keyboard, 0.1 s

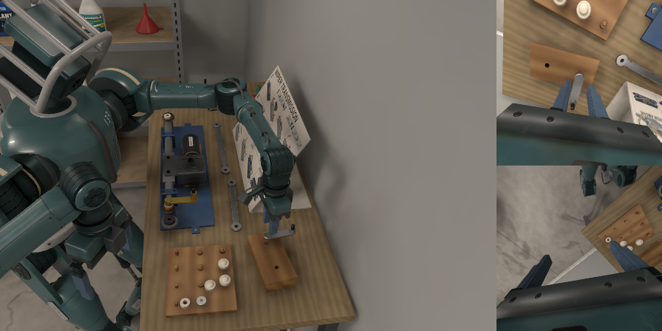R -236 671 483, -1 100 0, 37 1 93, 110. L 90 813 729, 0 100 0, -31 0 95, 30. Base. Camera 928, 3 65 76, 100 -4 0

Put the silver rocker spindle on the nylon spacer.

-
